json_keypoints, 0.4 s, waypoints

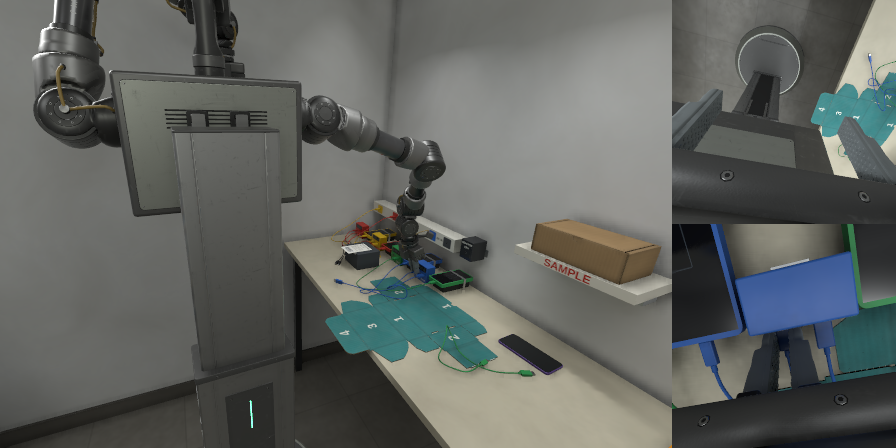R 193 -740 43, 0 -31 -95, -100 1 0, 11. L 260 -55 639, 0 0 -100, 0 -100 0, 110. Base. Camera -791 100 653, 85 -41 -32, -43 -90 3
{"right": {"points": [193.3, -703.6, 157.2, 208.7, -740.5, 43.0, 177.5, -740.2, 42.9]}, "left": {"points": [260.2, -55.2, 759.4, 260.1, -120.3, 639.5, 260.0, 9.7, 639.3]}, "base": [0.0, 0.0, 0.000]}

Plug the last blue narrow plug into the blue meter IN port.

{"right": {"points": [194.5, -705.6, 156.8, 204.0, -743.0, 42.7, 184.0, -742.7, 42.7]}, "left": {"points": [260.3, -58.5, 759.3, 260.3, -123.4, 639.2, 260.2, 6.6, 639.3]}, "base": [-0.1, 0.0, 0.000]}
